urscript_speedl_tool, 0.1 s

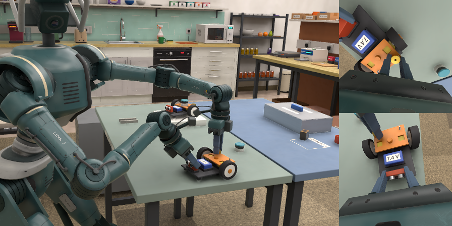R 90 482 1121, 55 77 31, 48 1 -88, 45. L 190 471 1216, 0 100 0, 44 0 90, 23. Base. Camera 535, 1 27 96, 100 -3 0

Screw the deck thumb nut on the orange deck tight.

speedl(in_tool([0.000, 0.000, 0.000, 0.00, 0.00, 0.00]), a=5) # right
rq_move(160) # right
speedl(in_tool([0.000, 0.000, 0.000, 0.00, 0.00, 0.16]), a=5) # left
rq_move(166) # left
set_base([0.000, 0.000, 0.00])
